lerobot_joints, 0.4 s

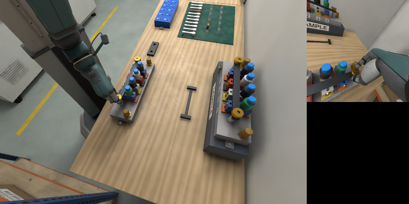R joints 7 81 130 -72 22, 382 -13 91, 12 21 -97, 91 -42 2, 12, tips 10 28 124, 16 65 125, 7 45 63. Torso joints 910. Base. Camera 679 -115 524, -37 34 -86, 73 68 -5
{"j1.pos": 7.1, "j2.pos": 81.1, "j3.pos": 130.2, "j4.pos": -71.9, "j5.pos": 22.3, "grip.pos": 13, "thumb_x.pos": 9.8, "thumb_y.pos": 27.8, "thumb_z.pos": 123.7, "index_x.pos": 16.1, "index_y.pos": 65.4, "index_z.pos": 125.5, "middle_x.pos": 6.9, "middle_y.pos": 45.0, "middle_z.pos": 63.1, "t1.pos": 909.9, "forward.pos": 0.0, "left.pos": 0.0, "turn_left.pos": 0.0}

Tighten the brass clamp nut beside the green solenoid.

{"j1.pos": 7.4, "j2.pos": 81.3, "j3.pos": 130.1, "j4.pos": -72.0, "j5.pos": 22.4, "grip.pos": 24, "thumb_x.pos": 13.6, "thumb_y.pos": 21.1, "thumb_z.pos": 124.6, "index_x.pos": 15.6, "index_y.pos": 72.7, "index_z.pos": 125.5, "middle_x.pos": 6.9, "middle_y.pos": 44.0, "middle_z.pos": 69.1, "t1.pos": 909.9, "forward.pos": -0.2, "left.pos": 0.0, "turn_left.pos": 0.0}
